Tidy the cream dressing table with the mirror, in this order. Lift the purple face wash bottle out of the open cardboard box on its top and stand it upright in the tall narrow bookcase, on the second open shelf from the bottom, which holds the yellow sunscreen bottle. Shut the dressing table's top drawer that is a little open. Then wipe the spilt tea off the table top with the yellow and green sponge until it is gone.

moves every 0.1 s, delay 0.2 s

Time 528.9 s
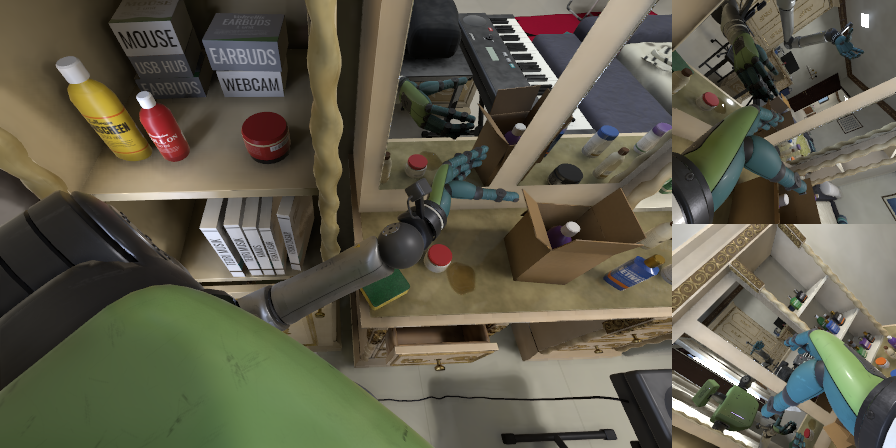C558 R620509270448498586585492551096t515488623i521606624m504606625r487607622l472604602e617574158 L566602338598490515514489402096t515512623i521394624m504394625r487393622l472396602e449635277

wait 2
Ri501500500r500489501l500498501
Ri502500500m501500500r500458494l502476507
Rm502500500r502436467l506446496
Rm502500500r503448447l507438468
Ri501500500r502476454l504461454
Rr501496475l501488464
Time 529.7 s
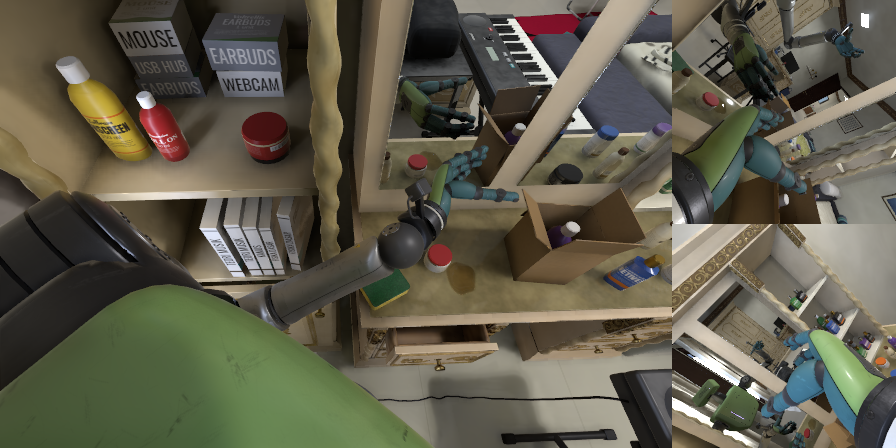C558 R620509270448498586585492551096t515488623i523605624m505606625r488551604l476565606e617574158 L566602338598490515514489402096t515512623i521394624m504394625r487393622l472396602e449635277

Rr500500493l500500483
hold
Rr500500498l501500497
Li501500500r500511501l500502501
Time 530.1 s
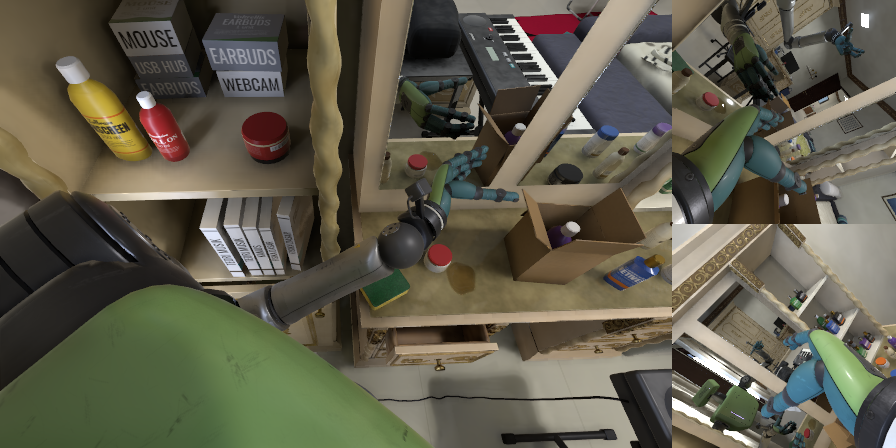C558 R620509270448498586585492551096t515488623i524605624m506606625r490540568l478539562e617574158 L566602338598490515514489402096t515512623i521394624m504394625r487393622l472396602e449635277

Li502500500m501500500r500542494l502524507
Lm502500500r502564467l506554496
Li502500500r503553448l507562468
Lr502524454l504539454
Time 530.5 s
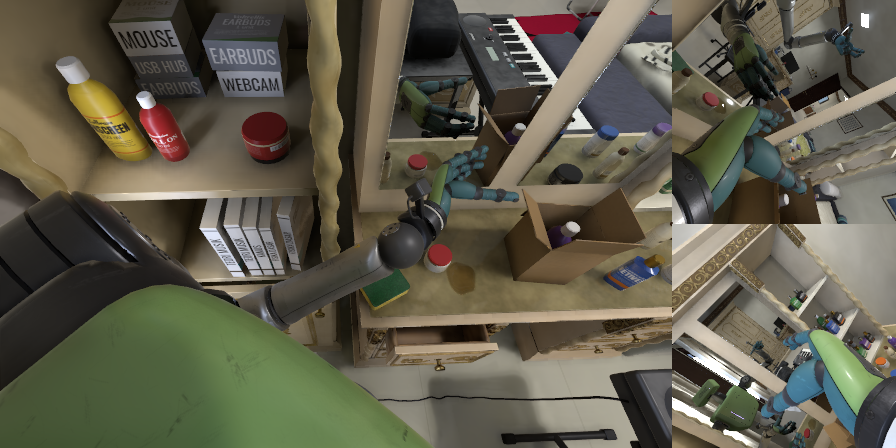C558 R620509270448498586585492551096t515488623i524605624m506606625r490540566l479539560e617574158 L566602338598490515514489402096t515512623i522395624m504394625r487421621l473409608e449635277

Lr501504475l502513462
Ll500499484
Ri500498501 Li500502501r500500496l501500495
R499501503498500499500t500506501i500491501m500494500 L500502497501500502500t500495501i500508501m500505500l501500497
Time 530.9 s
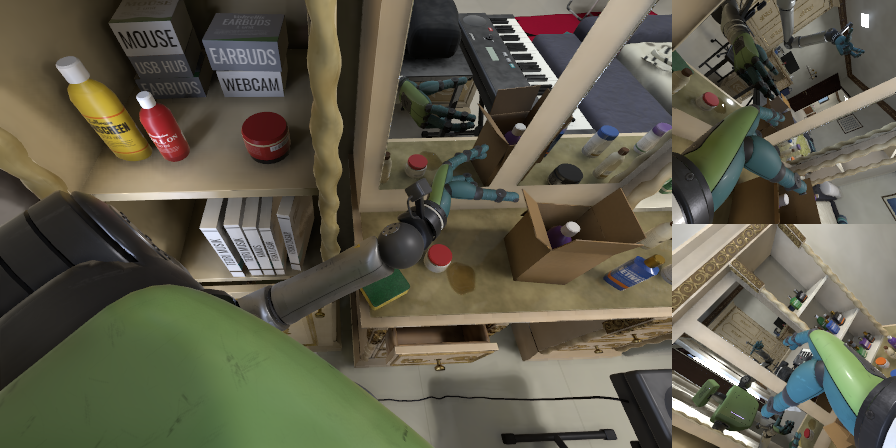C558 R620509270448498586585492551096t515488623i524605624m506606625r490540566l479539560e617574158 L566602338598490515514489402096t515512623i524395624m506394625r490460569l478461563e449635277

R498504506495501498500t500511501i500486501m500488500 L501505493503501504500
R496507511492503497500t500511501i500488500m500488500 L501509487505502507500t500496501m500505500l500500499
R494510516489503496500t500512500i500490499m500488500 L501512481508502510500t500493501i500504500m500505500
R493513520486504495500t500513500i500489500m500488500 L502514477510503512500t500494500i500505500m500505500
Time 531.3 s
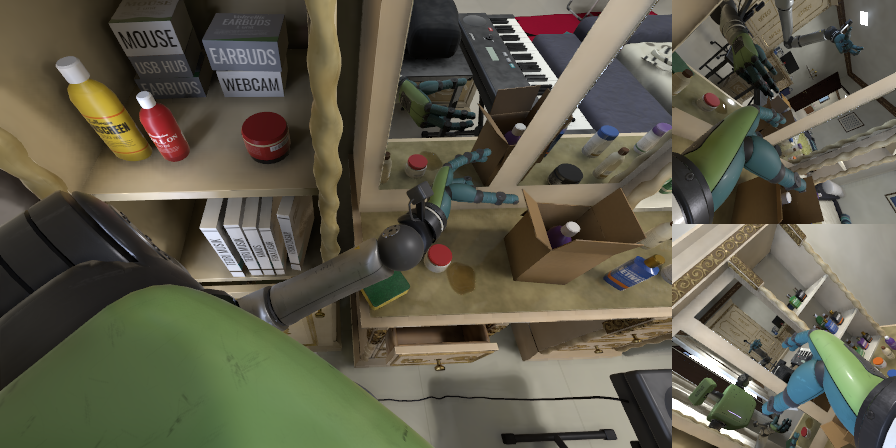C558 R619511273450506586586494550082t515497624i524592626m506596625r490540566l479539560e619570158 L566605334599495513513494401092t515508624i524403625m506399625r490460566l479461560e447635277

R493516521484505494500t500513500i500488500m500488500 L503516476510504514500m500505500e488498507
R492518522484505494500t500513500i500489500m500488500 L502518475510504514500t500496500i500504500m501505500e487497509
R492519522484505493500t500510500i500495500m500494500 L502518476511505514500t500495500i500504500m501505500e489497507
R492521522484504493500t500503500i500497500m500495500 L502518476511505514500t500494500i500505500m500505500e491498506
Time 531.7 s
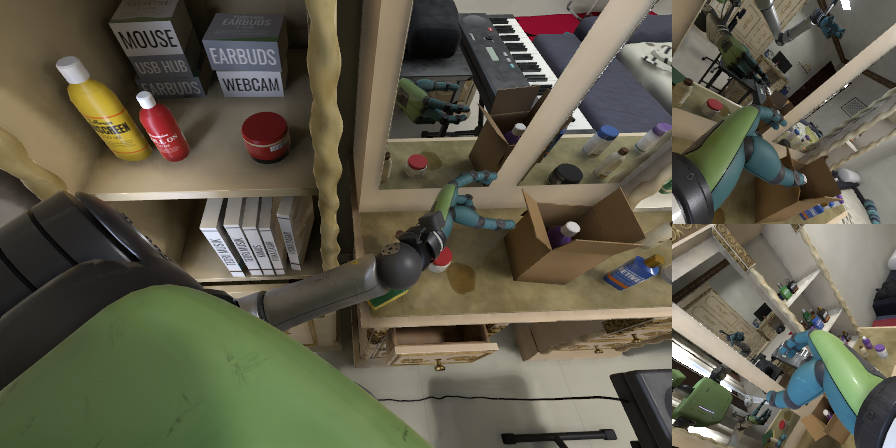C558 R616517281456526586588497547057t515510624i524580625m506584625r490540566l479539560e623565168 L567611325599511510509509401081t515501624i524407625m506404625r490460566l479461560e443634278

R492524522484504493500t500502500m500496500 L501517476511505513500i500504500m500505500
R492526522484504492500t500502500i500497500l500500499 L501518477511505513500t500495500i500505500m500505500
R492527521485504491500t501512498i500493499m500494498r500500498l500500497 L501518477511506513500t500495500i500505500m500505500
R493529521485503491500t500502500i500499500m500499500r500501500l500500499 L501519477511506513500t500495500i500505500m500505500
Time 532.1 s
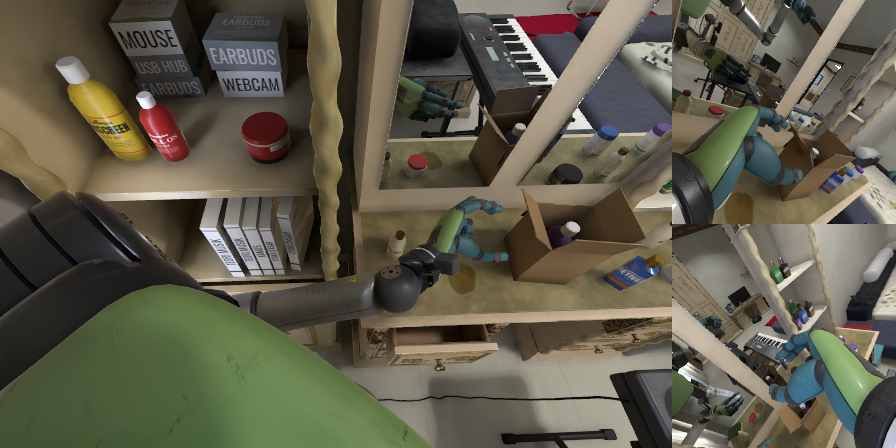C558 R613528290465551579591497542045t515517624i524576625m506576625r490540566l479539560e627562183 L568620314595530506498526404069t515495624i524413625m506410625r490460566l479461560e439633280

R493531521485503490500t500499500i500502500l500500501 L501519478512506512500t500496500i500505500m500505500e496498508
R494533521485502490500r500500501 L501520478512506512500t500496500i500505500m500505500
R494535521486502490500 L500521478511506513500t500496500i500505500m500505500
R495535520487502489500 L500520478512506512500t500496500i500505500m500505500
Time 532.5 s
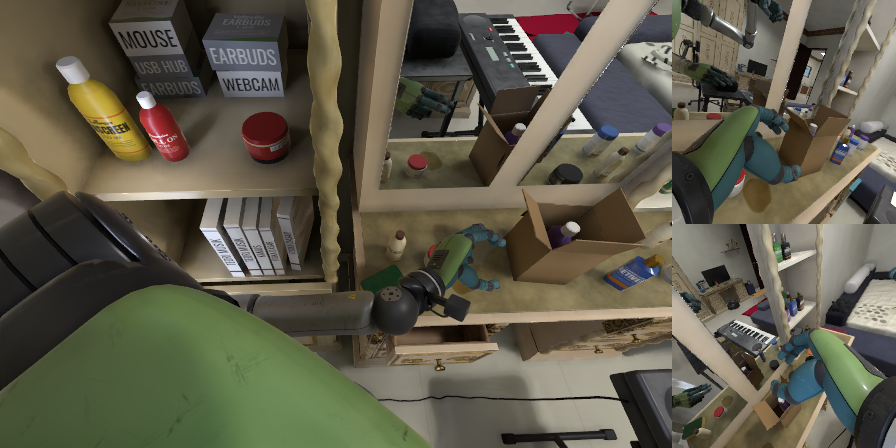C558 R610542299478572566592493538039t515520624i524574625m506574625r490541566l478539559e627560196 L568629304588547505483541410058t515490624i524419626m506416625r490460566l479461560e437633283

R495538520486501488500 L499521478512507512500t500496500i500505500m500505500
R496539520486500488500 L499522479512507512500t500496500i500505500m500505500
R497541520487499488500 L499523479512507512500t500496500i500505500m500505500e502499505
R498542519488498488500 L499523479512506511500t500496500i500505500m500505500e502499504
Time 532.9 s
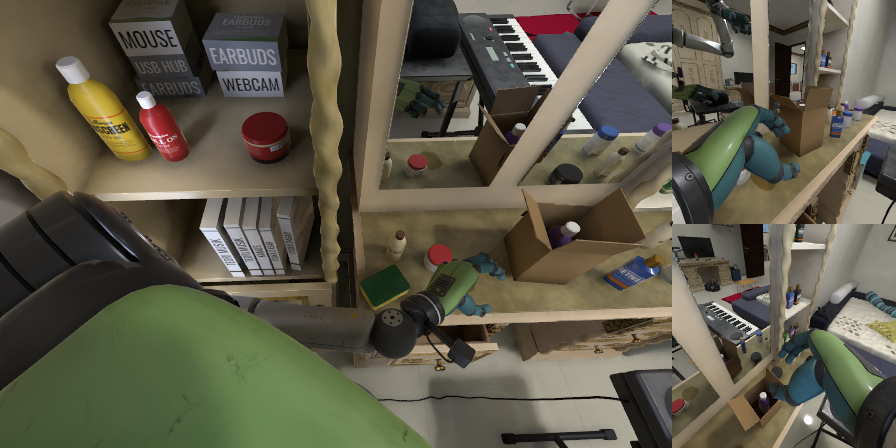C558 R608559307493587549591485539041t515519624i524576625m506575625r490540566l478539560e626561208 L567639295578562508467552421047t515486624i524425626m506422625r490460566l479461560e437632283

R499543518488498487500 L498523480513507510500t500496500i500506500m500505500
R499543517489498486500 L498524480513507510500t500496500i500506500m500505500
R500544517489497486500 L498524480512507510500t500496500i500506500m500505500
R501546517490495486500e493505516 L497525480513508510500t500496500i500506500m500505500
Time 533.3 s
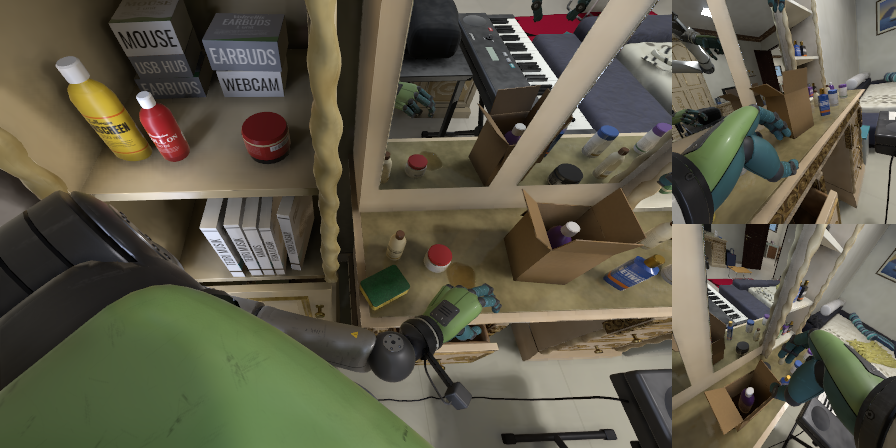C558 R608581316512594531585474546041t515519624i524576625m506575625r490540566l478539560e623564217 L566651285567573515448559438035t515480624i524433626m506429625r490460566l479461560e438632284

R502545516491495486500e495499515 L496527483513508510500t500495500i500506500m500505500
R502543514492495487500e496492515 L496526484512507509500t500495500i500506500m500505500
R502540513493495487500e496488516 L496525485511507508500t500495500i500506500m500505500
R502532510495495489500e496488515 L497521488510506507500t500495500m500505500
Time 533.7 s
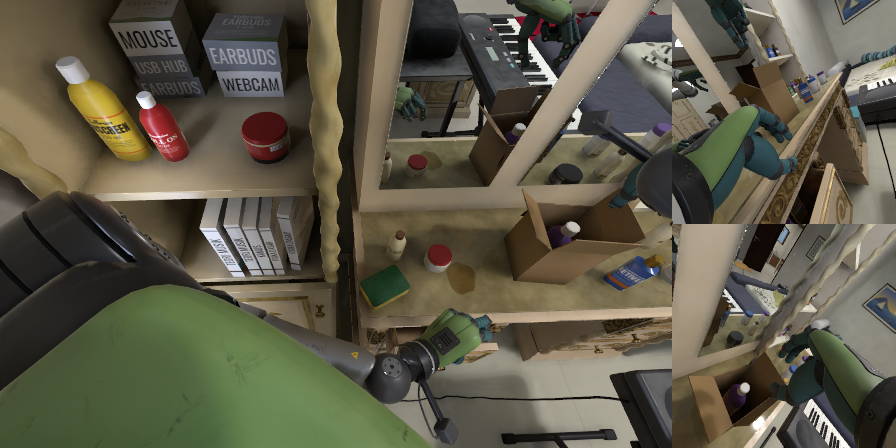C558 R609598321528594519576466555041t515519624i524576625m506575625r490540566l478539560e620564224 L564661278558578522435561455024t515476624i524439626m506434625r490460566l479461560e439633284

R501522507497497493500e496489512 L498514493507504505500t500495500m500505500
R501513503498498496500e497492508 L498508495504503503500t500495500m500505500
Re499496503 L499503498t500495500m500504500
Lt499495500
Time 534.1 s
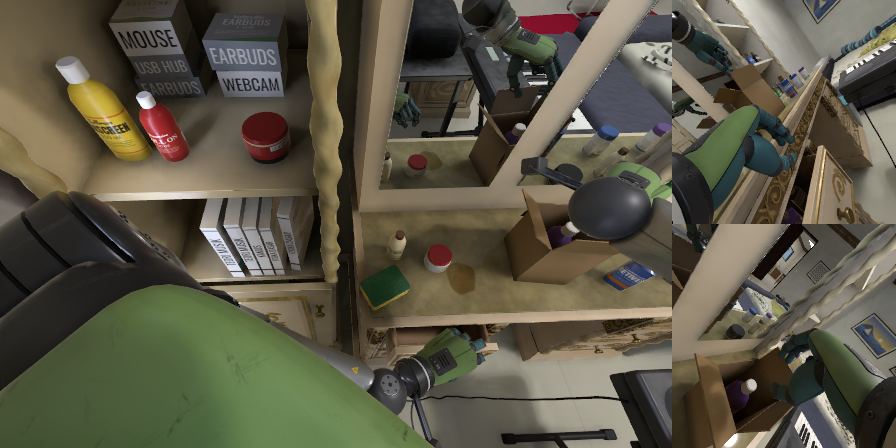C558 R611611325540590515567460562041t515519624i524576625m506575625r490540566l478539560e619560230 L563669274553580528426560468013t515470624i524444626m506441625r490460566l479461560e440633284

R500500500 Lt499495500
Lt500496499i500502499m500502499
R501505501e499498502 Lt500498500i500500499m500500499
R502511502e499495504 Lt500499500m500499500
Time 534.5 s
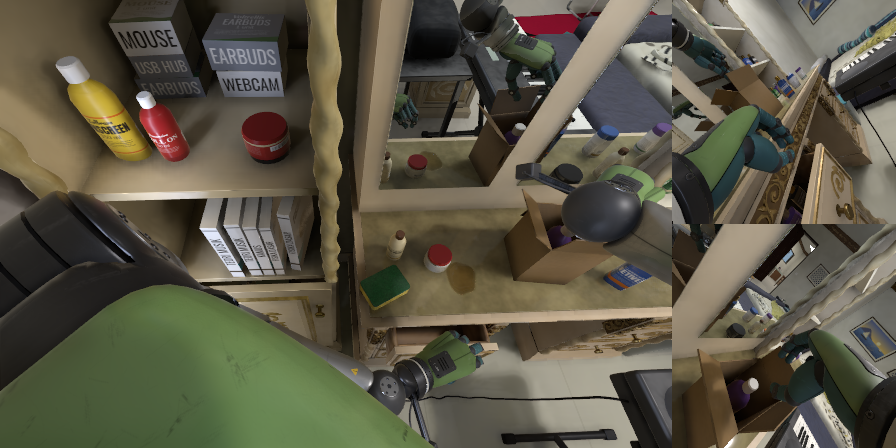C558 R611611325541590515566459563041t515519624i524576625m506575625r490540566l478539560e619559230 L563670273553580528426559469006t515464625i524444626m506444625r490460566l479461560e440633284

R503518503500499500500e498492506 Li500499500m500499500
R504524503500498500500e497494507 Li500499501m500500501
R504526503e497502506
R503524503500499500500e496506506
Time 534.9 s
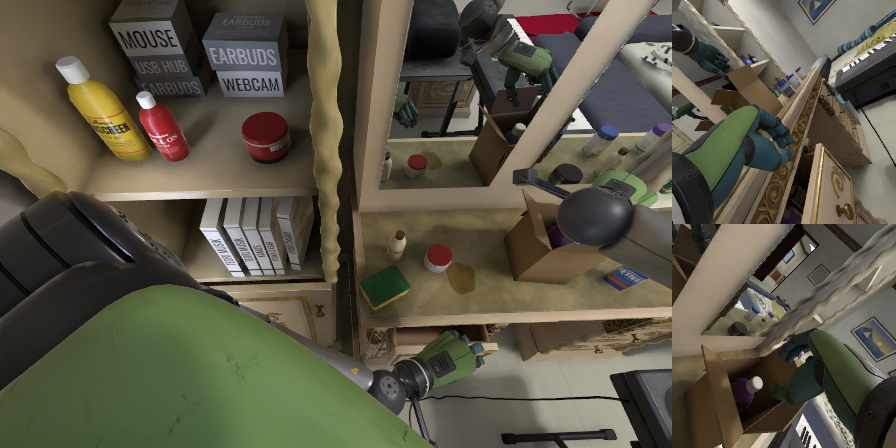C558 R612617326541590515566459564041t515519624i524576625m506575625r490540566l478539560e618557232 L563670273553580528426559469004t515463624i524444625m506443625r490460566l479461560e440633284

R502522502e496501507
R501518501e496500506
R501514501e497503504
R500513500
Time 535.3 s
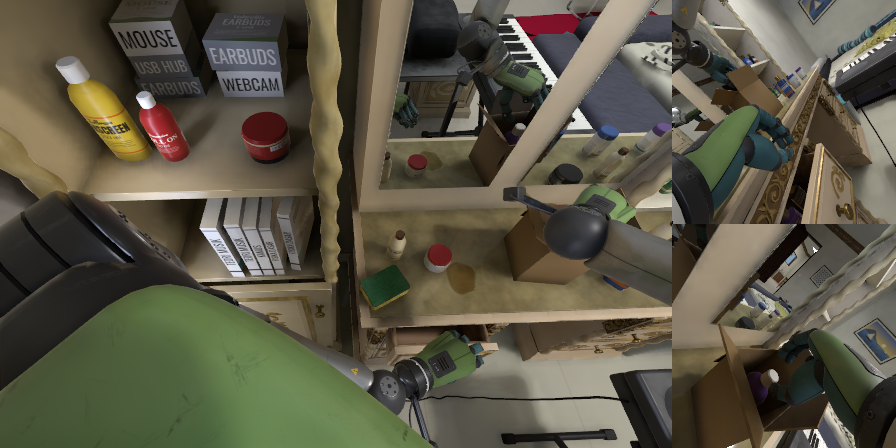C558 R613628327541590516565459565041t515519624i524576625m506575625r490540566l478539560e616558235 L563670273553580528426559469004t515463624i524443626m506444626r490460566l479461560e440633284

R500509500
R500504500
hold
Rt500504500i500497500m500497500
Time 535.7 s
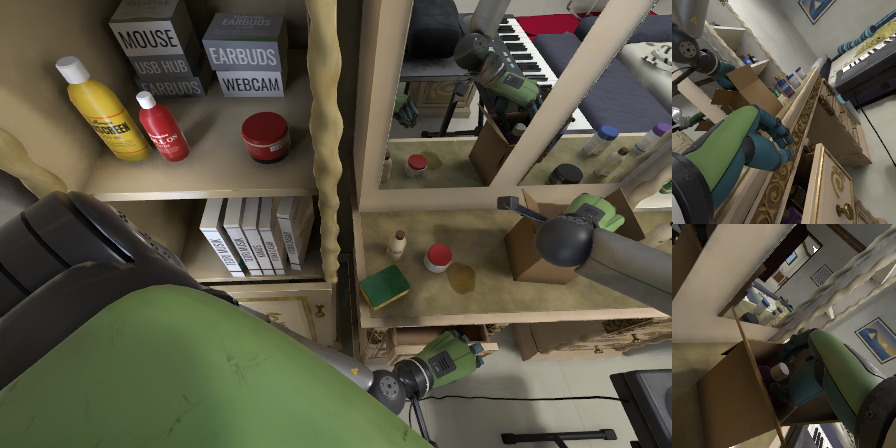C558 R613633327541590516565460565041t515519624i524576625m506575625r490540566l478539560e615560236 L563670273553580528426559469004t515463624i524443626m506444626r490460566l479461560e440633284

Rt500505500i500496500m500495500
Rt500505500i500496500
Rt500504500i500496500m500495500
Rt500503500i500496500m500495500
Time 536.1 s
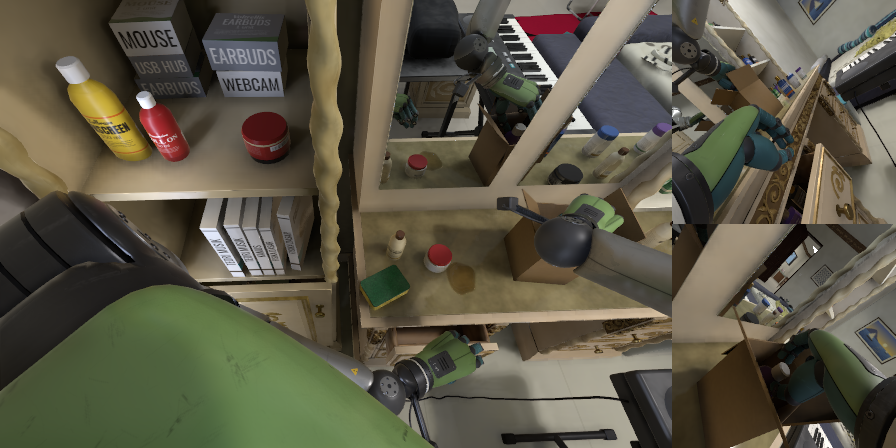C558 R613633327541590516565460565035t515522624i524573625m506571625r490540566l478539560e615560236 L563670273553580528426559469004t515463624i524443626m506444626r490460566l479461560e440633284

Rt500503500i500496500m500495500
Rt500503500i500496500m500495500
Rt500504500i500496500m501500500
Rt500499500i500496500
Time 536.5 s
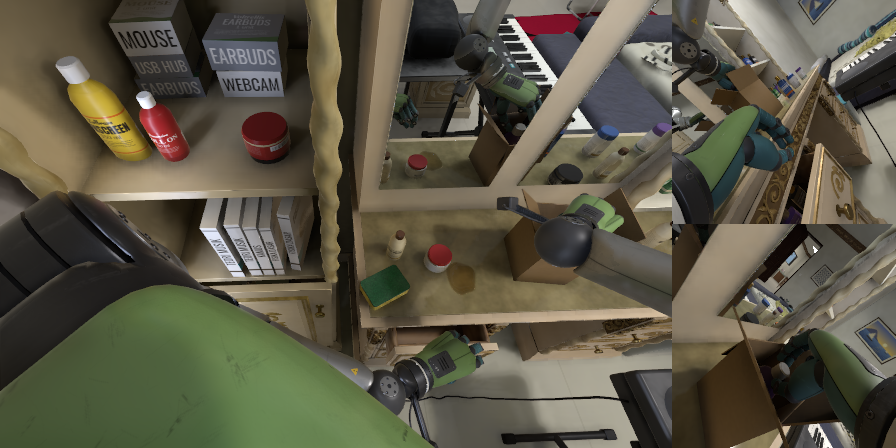C558 R613632327541590516565459565026t515526624i524567625m506566626r490540566l478539560e615560236 L563670273553580528426559469004t515463624i524443626m506444626r490460566l479461560e440633284

Ri500496500
Ri500495500m500499499
Rt500509498i500497499m499495498l501500499
Rt501521494i499492497m499490496r500500497l501500497
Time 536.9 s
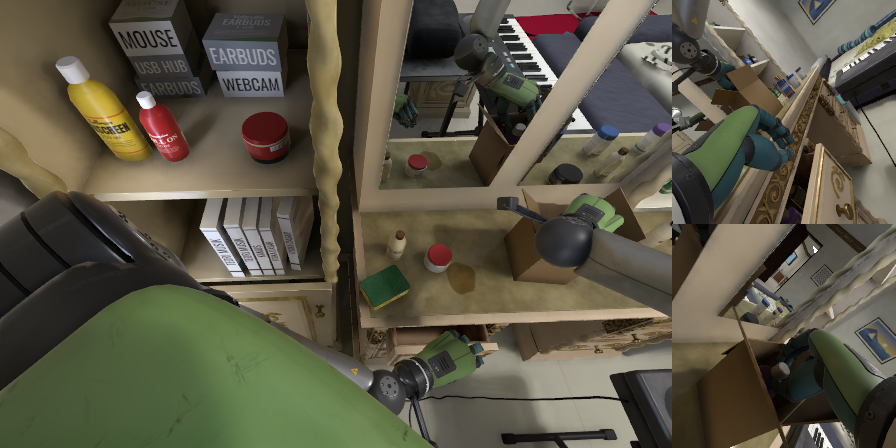C558 R613632327541590516565459564025t515525624i524563626m507567626r490540566l478539560e615560236 L563670273553580528426559469004t515463624i524443626m506444626r490460566l479461560e440633284

hold
Rt502521494i498491497m500489496r500500497
Rt502522493i498490496r500500497l501500497
Rm500488495r500500497
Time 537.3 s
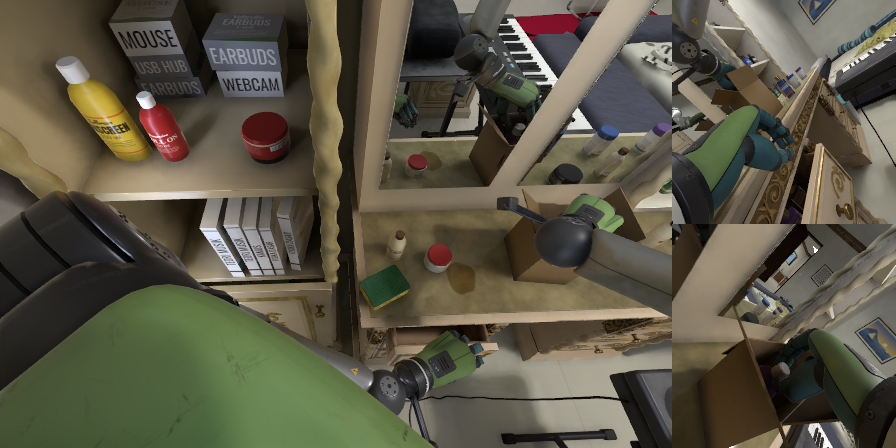C558 R613633327540590516565460565021t515528624i524563625m506566625r490540564l479539557e615560236 L563670273553580528426559469004t515463624i524443626m506444626r490460566l479461560e440633284

Rr500500497
Rt502523493r500500497l500500498
R500498500
R500494500t503524492i498489497m499487495r500501497l500500498
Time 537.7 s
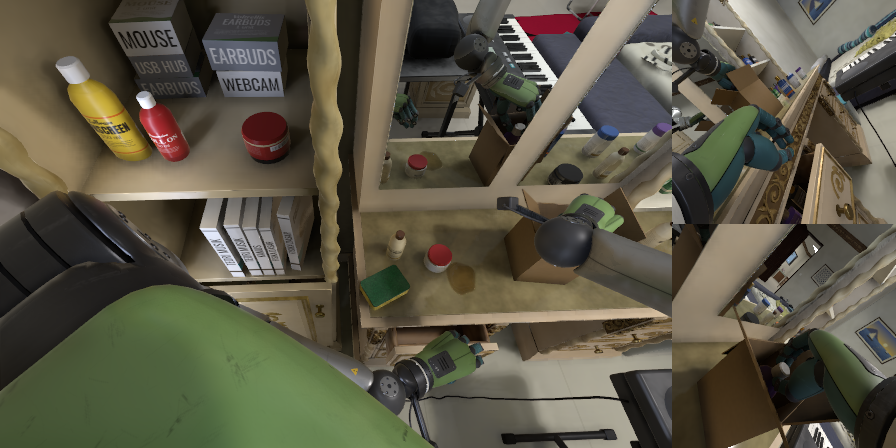C558 R613633327540590516565460565020t515528624i524562624m507565625r490540560l479539555e615560236 L563670273553580528426559469004t515463624i524443626m506444626r490460566l479461560e440633284

R500487500t503525491l500501498
R500478500t503527489i498489496m499487495
R500470500t502531488i498487495m499486494r499501499
R499460500t502532487i498486495m499485494l500501499
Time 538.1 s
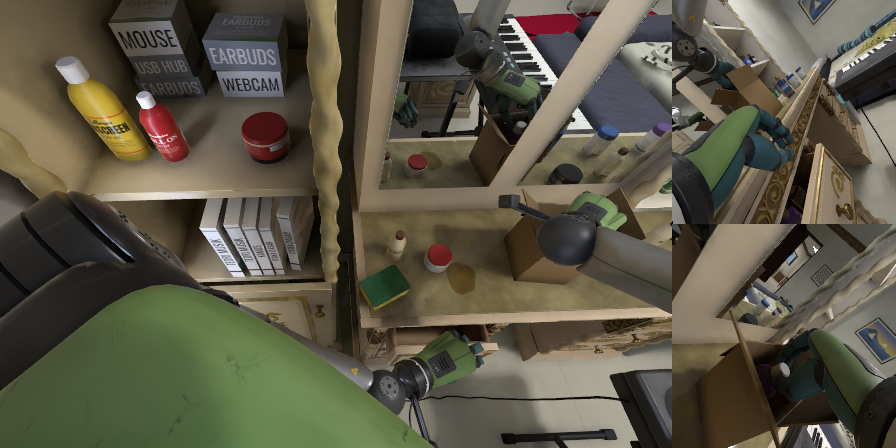C558 R613629327541590516565460565020t516528624i523562625m506564625r490540557l479540552e616557235 L563670273553580528426559469004t515463624i524443626m506444626r490460566l479461560e440633284

R499452500r500501499
R500446500r500502499l500501499
R499446499
R499446499
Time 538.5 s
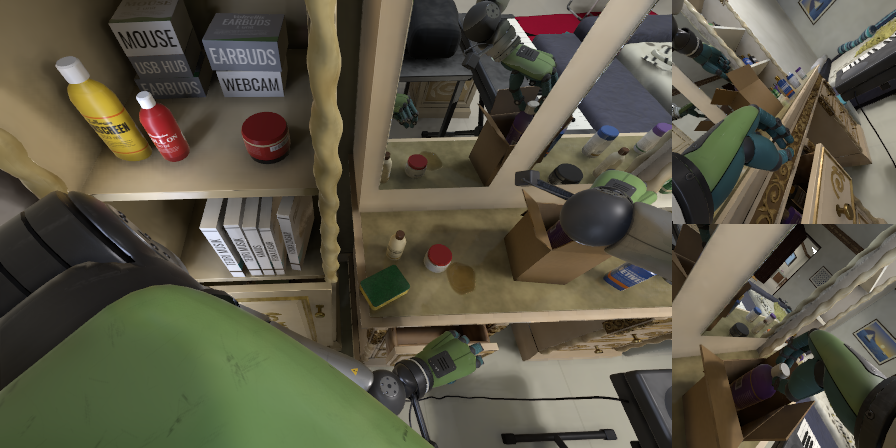C558 R613610327541590516565459564019t516529624i523561625m505564625r490541556l478541551e618546232 L563670273553580528426559469004t515463624i524443626m506444626r490460566l479461560e440633284

R498447499
R492450498
R486455496500499500500
R481469494
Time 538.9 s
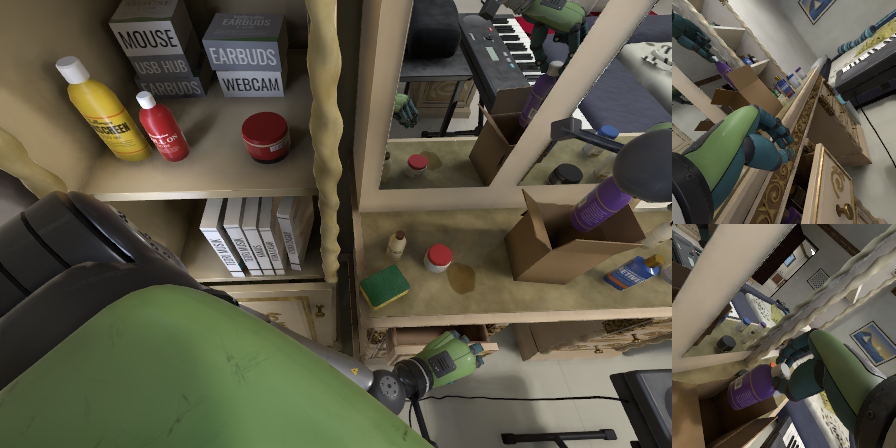C558 R612587327541590516565459564019t516529624i523561625m505564625r490543556l478542551e618534229 L563670273553580528426559469004t515463624i524443626m506444626r490460566l479461560e440633284

R482483493
R488492496
hold
hold
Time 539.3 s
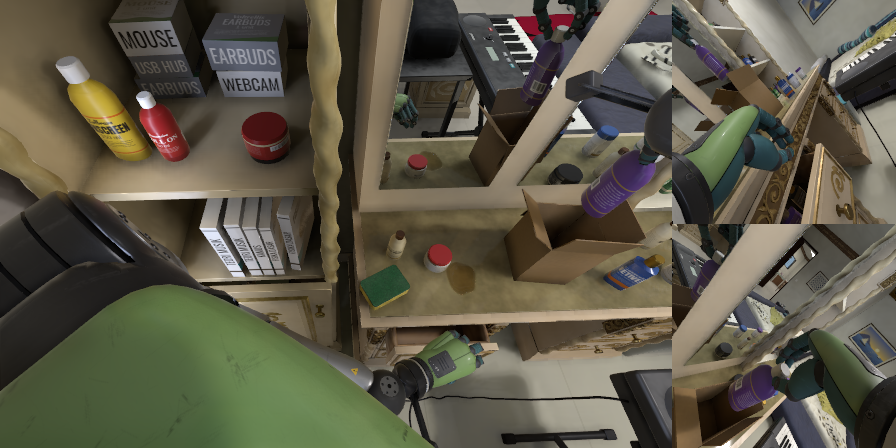C558 R605575324541590516564459565019t516529624i523561625m505564625r490543556l478542551e617528229 L563670273553580528426559469004t515463624i524443626m506444626r490460566l479461560e440633284

R499500500
R494498500500497499500
R489497499499494499500
R483495497498491499500
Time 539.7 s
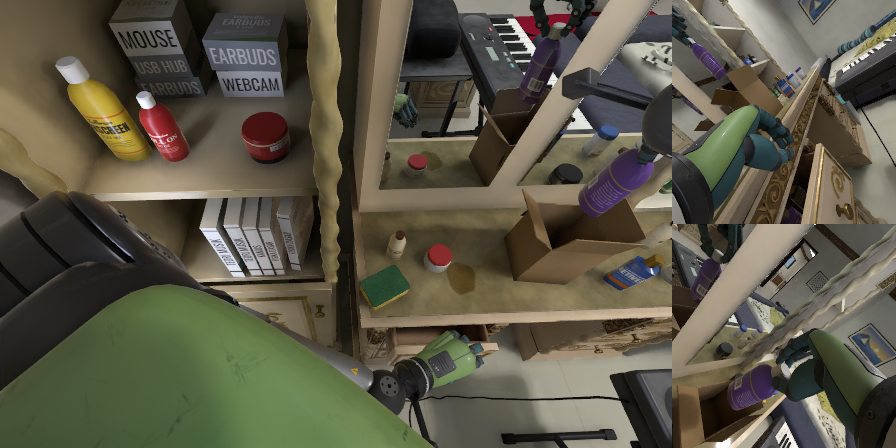C558 R604575324541590516564459565019t516529624i523561625m505564625r490543556l478542551e617528229 L563670273553580528426559469004t515463624i524443626m506444626r490460566l479461560e440633284

R478494497498488498500t501532486i498487495
R473493496498485498500
R470492494498483498500
R470491492498482498500
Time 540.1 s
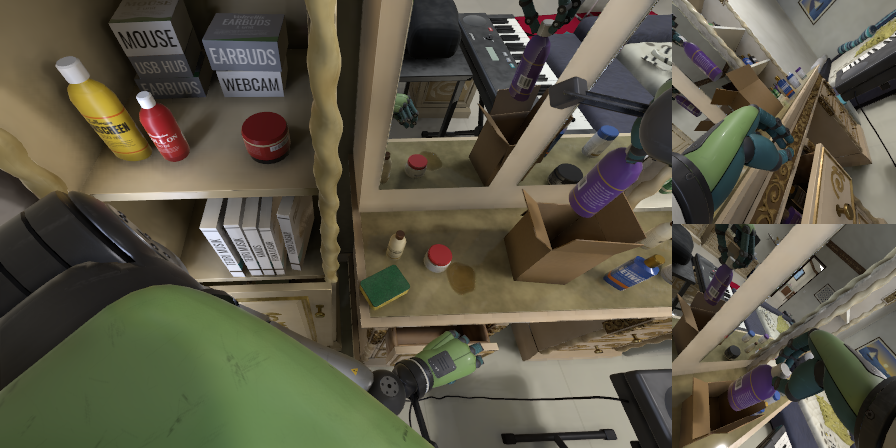C558 R596573323540589520552460576019t515529624i523561625m505564625r490543556l478542551e617526227 L563670273553580528426559469004t515463624i524443626m506444626r490460566l479461560e440633284

R469492492499482499500
R468492491499482499500
R469492490499481499500
R470492489499482500500
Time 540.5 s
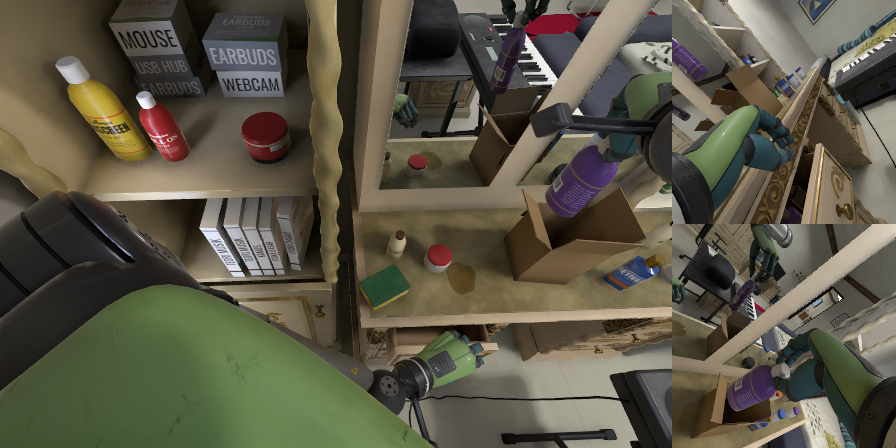C558 R582570320535589528528461588019t515529624i523561625m505564625r490543556l478542551e618524223 L563670273553580528426559469004t515463624i524443626m506444626r490460566l479461560e440633284

R470492488500482500500
R469492488500482500500
R469492488500482500500
R468492487499481501500
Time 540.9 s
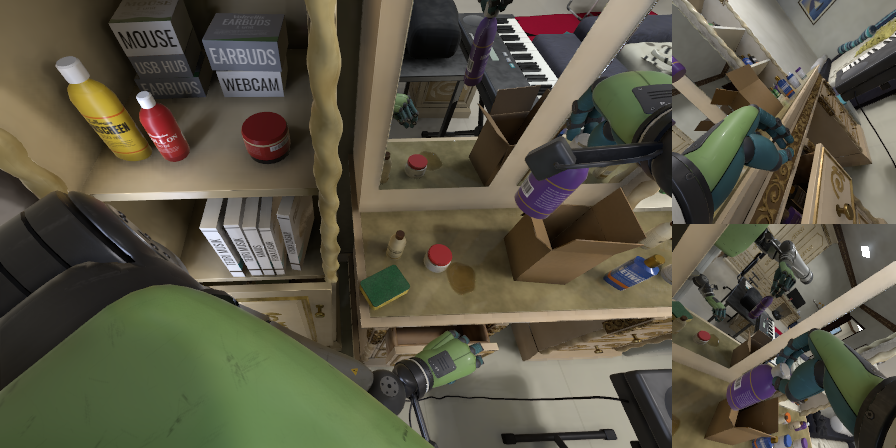C558 R568566316527589537503461592019t515529624i523561625m505564625r490543556l478542551e620522218 L563670273553580528426559469004t515463624i524443626m506444626r490460566l479461560e440633284

R468493486499481501500e501494491
R468493486500482501500e500494493
R468493487499482502500e500495495
R467492486499482502500e499495496
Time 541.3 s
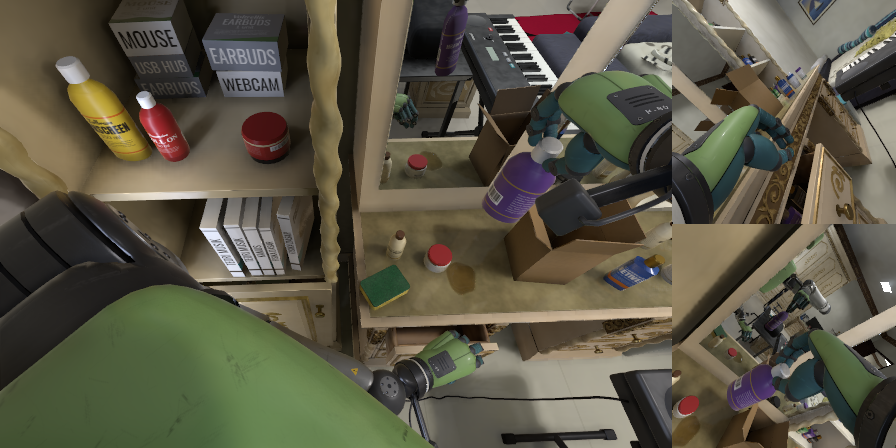C558 R554563310516589542477462590019t515529624i523561625m505564625r490543556l478542551e620520215 L563670273553580528426559469004t515463624i524443626m506444626r490460566l479461560e440633284

R467492486499482502500e498494498
R466492486499482502500e497493501
R465492486499482502500e496492503
R463492486498481503500e495491506
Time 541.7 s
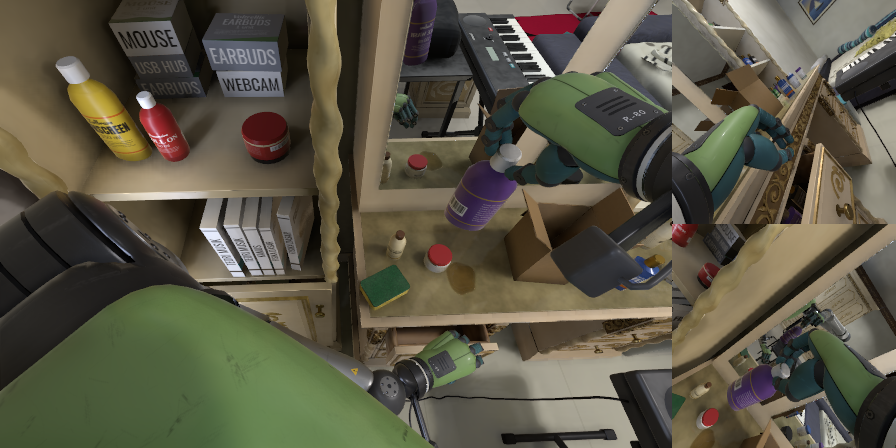C558 R539560304502590543455462581019t515529624i523561625m505564625r490543556l478542551e619518214 L563670273553580528426559469004t515463624i524443626m506444626r490460566l479461560e440633284

R463492486498482503500e493490510
R461492487498482503500e491489514
R458492487497482503500
R455492489497482503500
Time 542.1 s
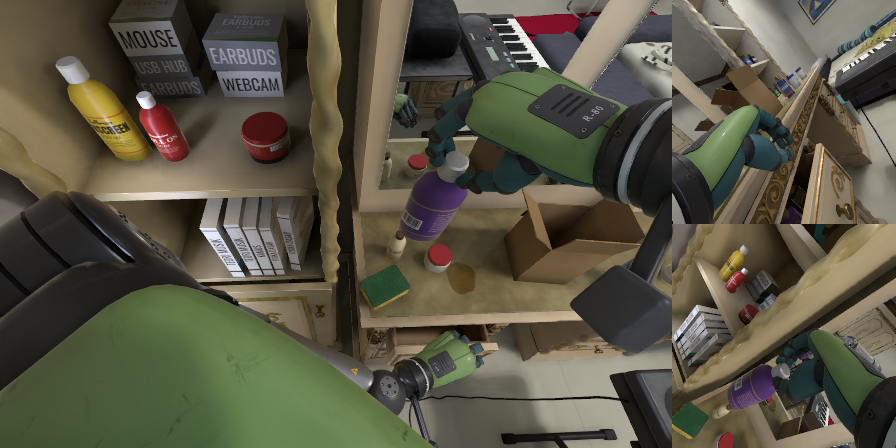C558 R522557297487591539435462566019t515529624i523561625m505564625r490543556l478542551e616513218 L563670273553580528426559469004t515463624i524443626m506444626r490460566l479461560e440633284

R453492490497483502500
R451492493497485502500
R449492497497488503500e473494538
R448492504498491502500e466490538
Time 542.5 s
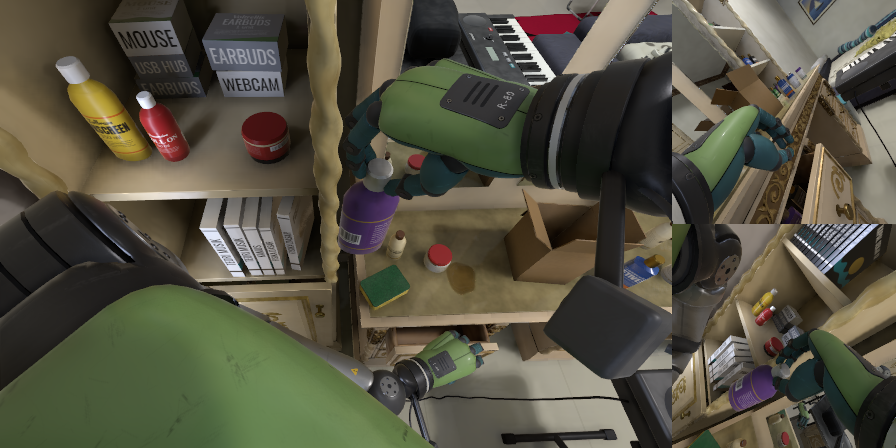C558 R501554292475592530421462549019t515529624i523561625m505564625r490543556l478542551e608510232 L563670273553580528426559469004t515463624i524443626m506444626r490460566l479461560e440633284

R450493510499495501500e461487536
R453495517500501501500
R457495523501505501500
R464497526502508500500
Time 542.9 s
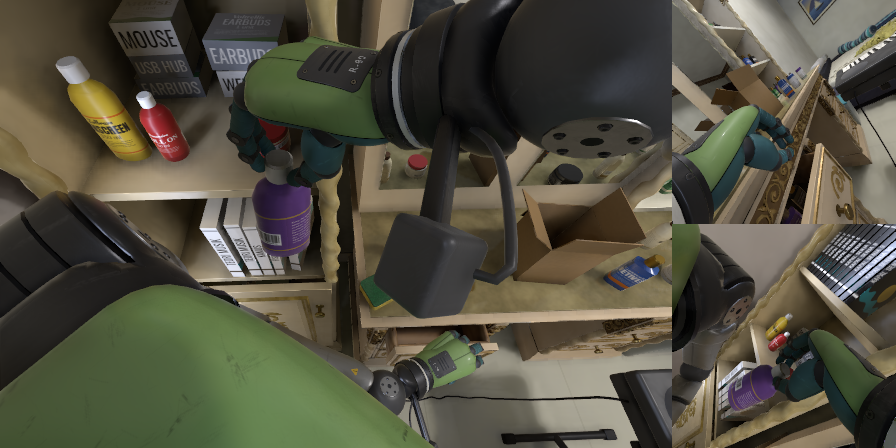C558 R479551295470592524417462541019t515529624i523561625m505564625r490543556l478542551e591504248 L563670273553580528426559469004t515463624i524443626m506444626r490460566l479461560e440633284

R472498527502511500500
R477498528503512499500
R481498529504513499500
R484499527503513499500
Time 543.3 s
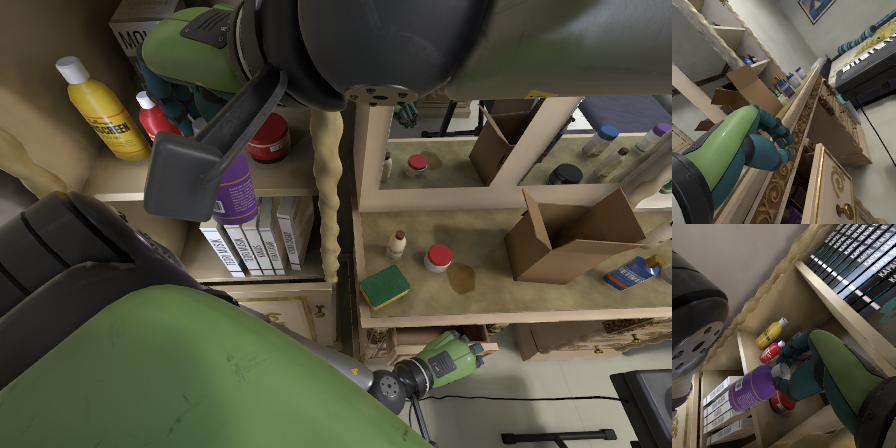C558 R463550306474592529423462551019t515529624i523561625m505564625r490543556l478542551e574500256 L563670273553580528426559469004t515463624i524443626m506444626r490460566l479461560e440633284

R487499524503512498500
R491499518503509498500
R494499513502506499500
R498499507501503500500
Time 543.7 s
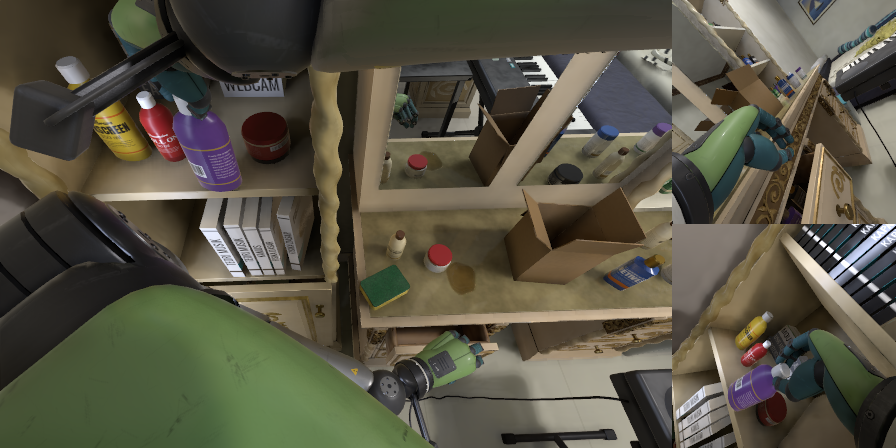C558 R457550317483591537432462562019t515529624i523561625m505564625r490543556l478542551e562499260 L563670273553580528426559469004t515463624i524443626m506444626r490460566l479461560e440633284

hold
hold
hold
hold
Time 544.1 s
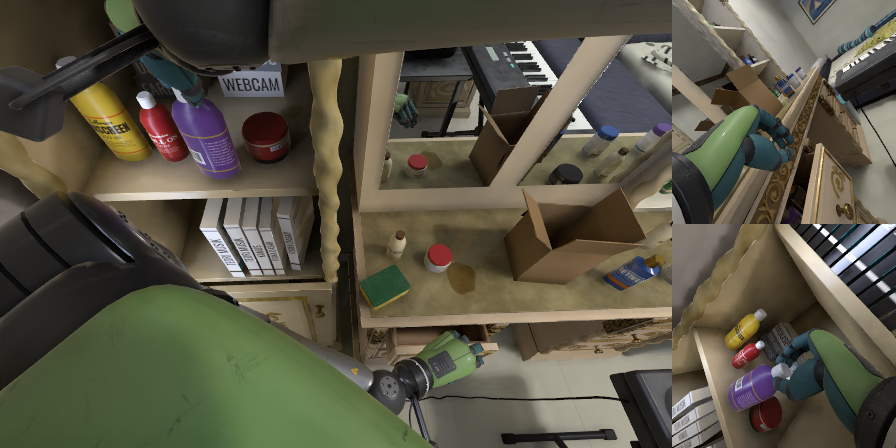C558 R456550320484591539434461564019t515529624i523561625m505564625r490543556l478542551e560499261 L563670273553580528426559469004t515463624i524443626m506444626r490460566l479461560e440633284

Re502507504
Re505515509
R500500500e505519511
R500500501e502513508
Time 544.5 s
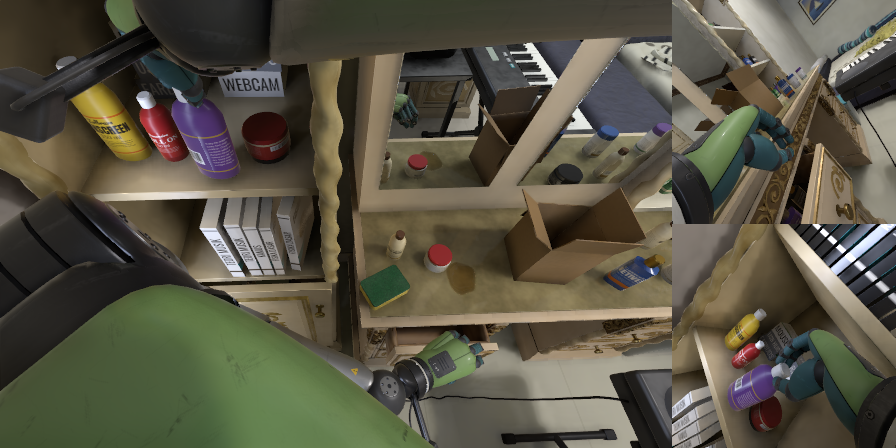C558 R456550320484591539434461564019t515529624i523561625m505564625r490543556l478542551e562502263 L563670273553580528426559469004t515463624i524443626m506444626r490460566l479461560e440633284

R499500503500500499500e498503502
R498501505499501499500e494495499
R498501505e493493498
R499501505500500499500e494493497
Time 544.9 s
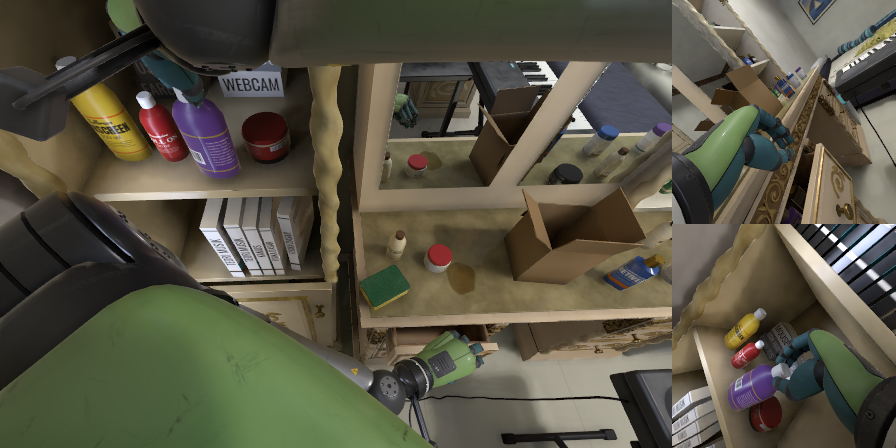C558 R455550321485591539434462564019t515529624i523561625m505564625r490543556l478542551e561505264 L563670273553580528426559469004t515463624i524443626m506444626r490460566l479461560e440633284

R500501505500500499500e495495498
R499502505500500499500t501532487i498488496m500485493e496500501
R498502504499500499500e498506504
R499503503e499507505
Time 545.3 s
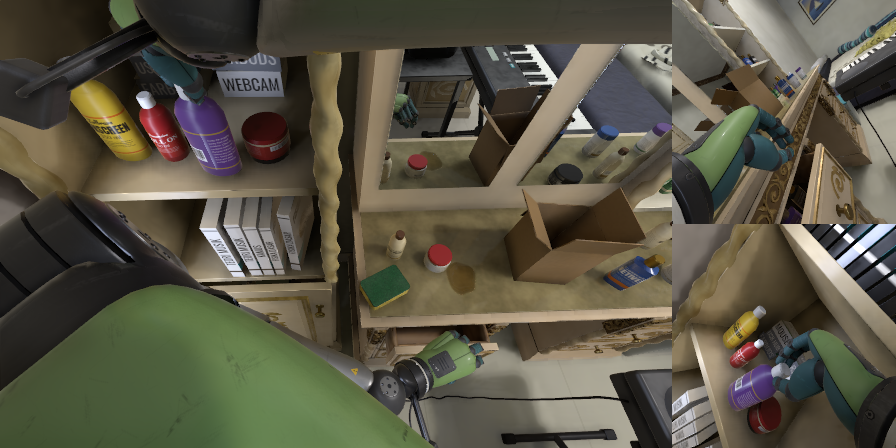C558 R455551323487591538434463565019t515529624i523561625m505564625r490543556l478542551e559503264 L563670273553580528426559469004t515463624i524443626m506444626r490460566l479461560e440633284

R500503501
R500504500
R500504500
R500499500
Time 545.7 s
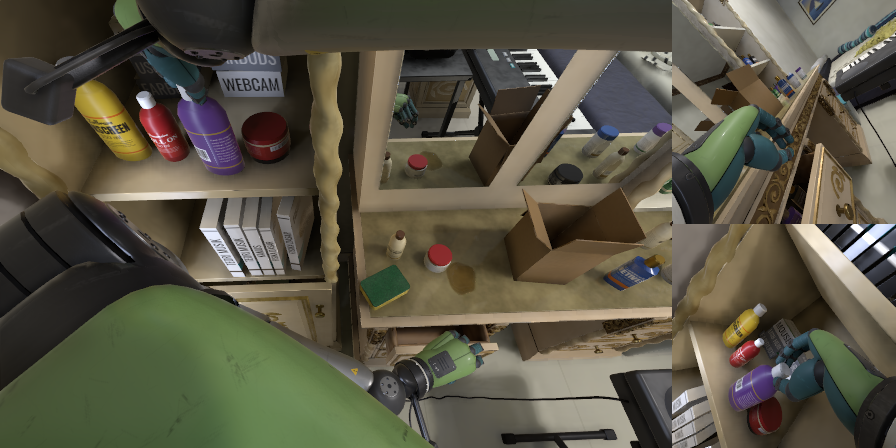C558 R455553324487592537433464565019t514529624i523562625m506564625r490543556l478542551e559505265 L563670273553580528426559469004t515463624i524443626m506444626r490460566l479461560e440633284

hold
hold
hold
hold
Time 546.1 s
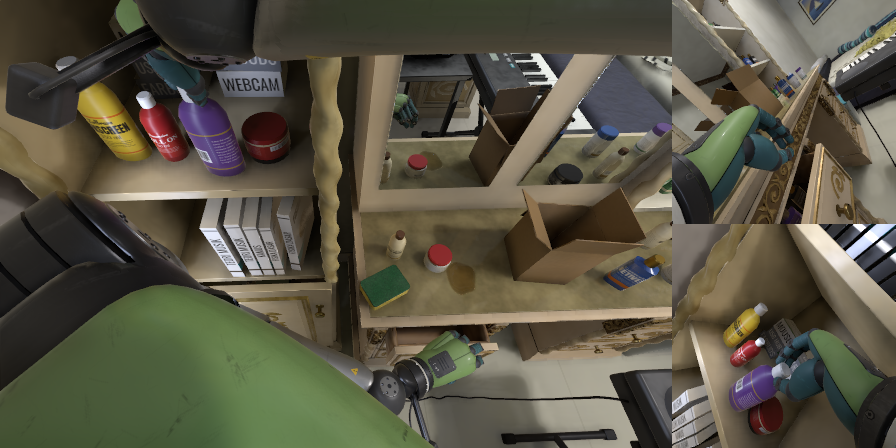C558 R455553324487592537433464565019t513529624i523562625m506565625r490543556l478542551e559505265 L563670273553580528426559469004t515463624i524443626m506444626r490460566l479461560e440633284

hold
Rt503530488
R500500500t501515495i499494498m500492497
R500501500t500499500i500501500m500500501
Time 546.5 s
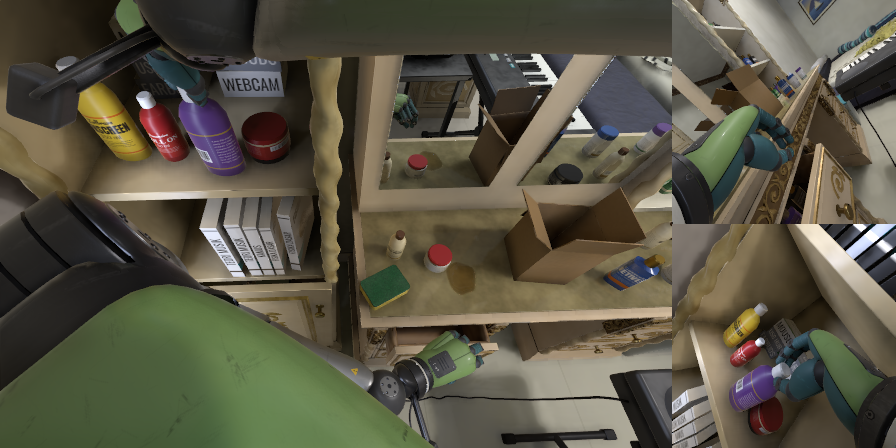C558 R455553324487592537433464565019t513529624i523562625m506565625r490543556l478542551e559505265 L563670273553580528426559469004t515463624i524443626m506444626r490460566l479461560e440633284

Rm500501500
Rt500499500i500502500m500502500
Rt500499500i500502500m500502499
Rt500497500i500503500m500503500
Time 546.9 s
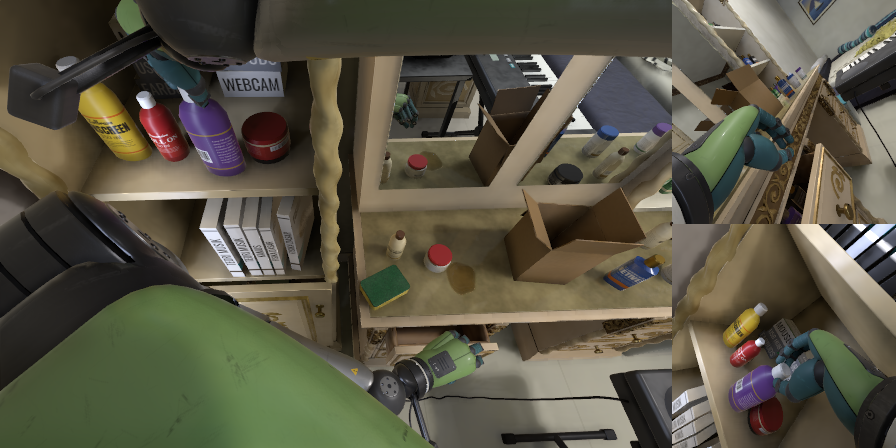C558 R455553325487592537433464565023t513527624i523563625m506566626r490543556l478542551e559505265 L563670273553580528426559469004t515463624i524443626m506444626r490460566l479461560e440633284

Rt501491500i500510500m500509500r500498503l500499501
Rt502492500r500498506l501498505
Rt502495500r500499504l500499504
Rm501500500r500500503l500499503
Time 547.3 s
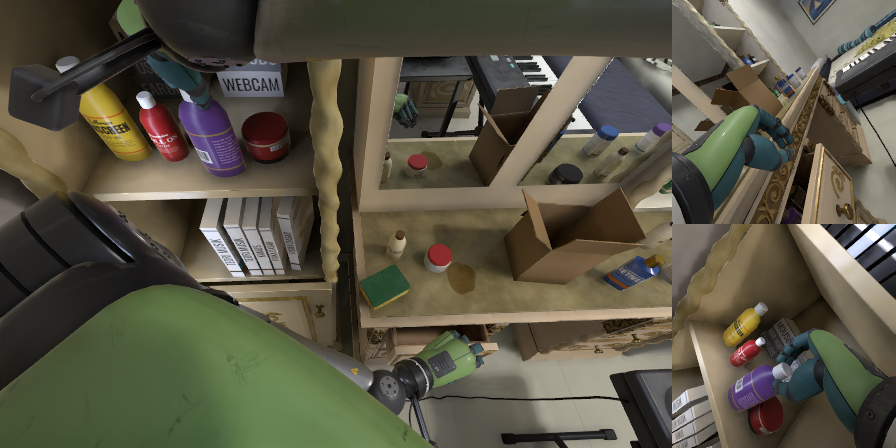C558 R455553324487592537433464565034t513522624i523570625m506573625r490542557l478541551e559505265 L563670273553580528426559469004t515463624i524443626m506444626r490460566l479461560e440633284

Ri501501500r500500502l500500502
hold
Rr500500502
Rr500500502l500500502
